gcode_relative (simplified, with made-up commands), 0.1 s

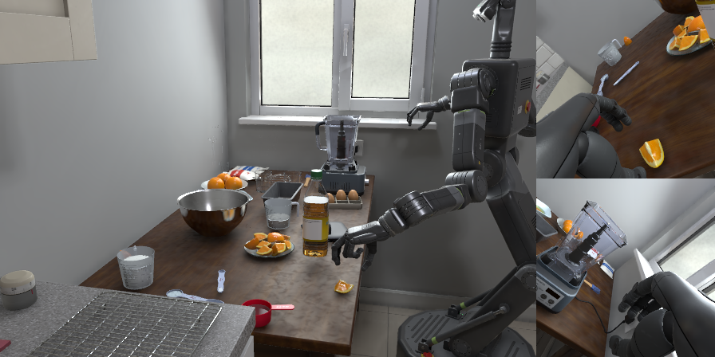R 385 -288 298, 46 4 -89, 81 39 44, 31, tips 15 23 124, 21 70 126, 4 70 125, -13 71 121, -27 72 109. L 111 750 88, 21 12 -97, -84 -49 -24, 56, tips 15 -11 124, 24 -83 126, 6 -82 125, -10 -40 66, -21 -39 60. Base. Camera -473 1813 653, 61 -75 -26, -78 -63 -1

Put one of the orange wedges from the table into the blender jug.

T1 G91 G1 X0.0 Y0.0 Z0.0 A0.0 B0.0 C0.0 S31.1
T2 G91 G1 X3.0 Y1.0 Z-9.9 A0.0 B0.0 C0.0 S56.4
